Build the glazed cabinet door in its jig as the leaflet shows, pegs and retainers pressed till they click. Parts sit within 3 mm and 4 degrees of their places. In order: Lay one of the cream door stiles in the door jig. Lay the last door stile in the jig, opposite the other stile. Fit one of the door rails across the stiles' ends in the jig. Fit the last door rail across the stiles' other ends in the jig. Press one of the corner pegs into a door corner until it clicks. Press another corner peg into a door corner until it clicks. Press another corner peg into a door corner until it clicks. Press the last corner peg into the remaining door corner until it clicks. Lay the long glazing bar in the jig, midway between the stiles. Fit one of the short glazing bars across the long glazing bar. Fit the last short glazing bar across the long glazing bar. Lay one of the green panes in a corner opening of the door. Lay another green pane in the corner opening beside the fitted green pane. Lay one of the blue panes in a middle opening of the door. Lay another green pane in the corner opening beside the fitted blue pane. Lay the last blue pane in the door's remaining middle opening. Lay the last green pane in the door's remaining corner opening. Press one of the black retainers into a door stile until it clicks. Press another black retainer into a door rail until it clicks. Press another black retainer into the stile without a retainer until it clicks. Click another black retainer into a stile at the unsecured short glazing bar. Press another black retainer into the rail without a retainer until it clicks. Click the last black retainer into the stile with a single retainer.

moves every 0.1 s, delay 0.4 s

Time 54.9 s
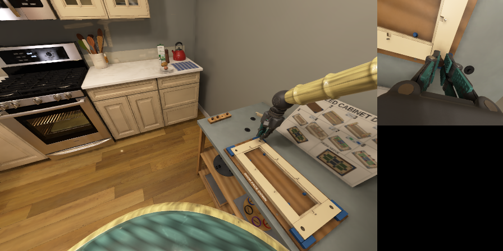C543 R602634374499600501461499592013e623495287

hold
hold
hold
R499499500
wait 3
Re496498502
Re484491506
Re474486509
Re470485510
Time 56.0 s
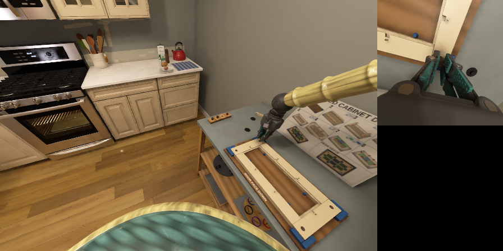C543 R602636374500600501461499592013e623496288

Re470487511
Re470488510
Re471490510
Re472491510
R500499500e478494507
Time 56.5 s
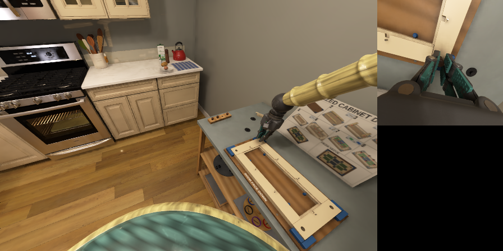C543 R602636374499600501460499592013e611490292

Re490498503
hold
hold
hold
hold
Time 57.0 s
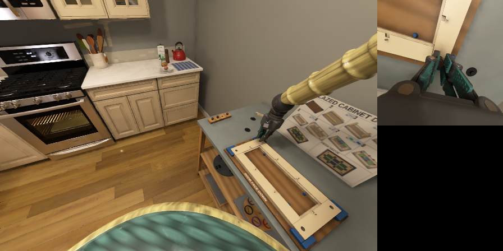C543 R602636374500600501460499592013e599486296

hold
hold
hold
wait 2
R500501500
R499503500
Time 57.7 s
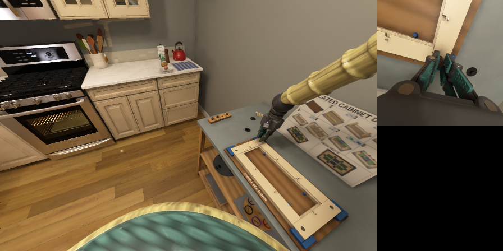C543 R602636374500600501460499592013e599486296

R499504500
R499504500
R500504500
R500504500
R500504500
R500504500
R499503500
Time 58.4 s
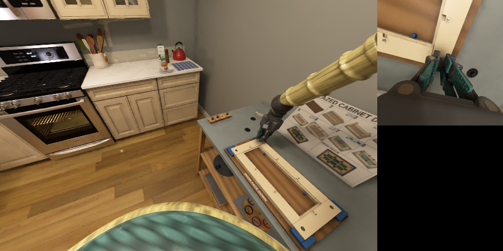C543 R602637374500600501460499592013e599487297

hold
hold
hold
R500501500
R500503500
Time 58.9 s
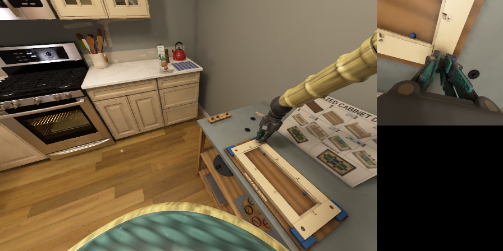C543 R602639374500600501460499592013e599488298

R500505500
R499506500
R499507500
R500509500
R500510500
R500511500
hold
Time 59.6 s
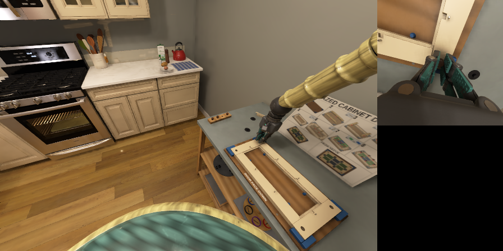C543 R602640374500600501460499592013e599488299

R499506500
R499504500
R499502500
R499501500
hold
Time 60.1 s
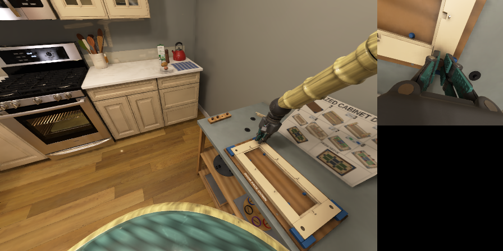C543 R602641374500600501460499592013e599489299

hold
R499501500500500500517
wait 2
R500500500
R500495500
R499487501
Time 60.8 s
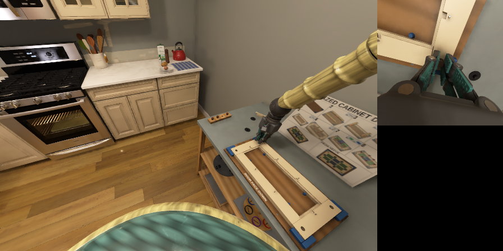C543 R602641374500600501460499592028e599489299

R495480509
R489477524
R483481537
R478489545
R476494550e480516527
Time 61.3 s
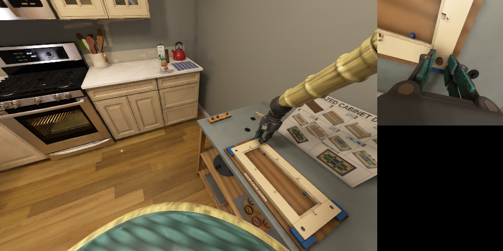C543 R602638374500600501460499592030e599488298

R475497551e479520530
R475499550e481523529
R476501550e482526529
R477501550
R475501551
